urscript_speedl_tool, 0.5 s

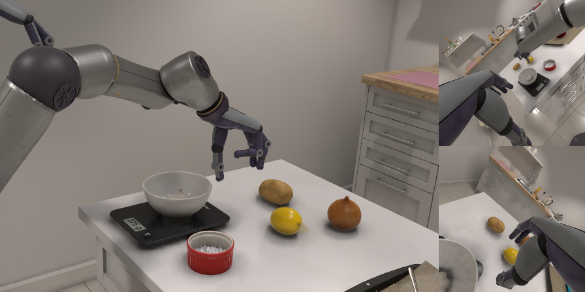R 59 429 1073, 11 99 -1, 80 -8 59, 80, tips 17 3 137, 27 100 138, 5 100 138, -11 31 88. L -385 224 1045, 0 100 0, -92 0 -38, 106, tips 17 12 136, 28 -115 137, 6 -116 138, -18 -116 134. Camera 567, 1 34 94, 100 -4 0

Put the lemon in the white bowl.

speedl(in_tool([-0.112, 0.117, 0.075, -0.02, -0.09, -0.05]), a=5) # right
rq_move(62) # right
set_thumb([0.000, 0.000, 0.000]) # right
set_index([0.000, 0.000, 0.000]) # right
set_middle([0.000, 0.000, 0.000]) # right
set_ring([0.000, 0.000, 0.000]) # right
speedl(in_tool([0.000, 0.000, 0.000, 0.00, 0.00, 0.00]), a=5) # left
rq_move(0) # left
set_thumb([0.000, 0.000, 0.000]) # left
set_index([0.000, 0.000, 0.000]) # left
set_middle([0.000, 0.000, 0.000]) # left
set_ring([0.000, 0.000, 0.000]) # left
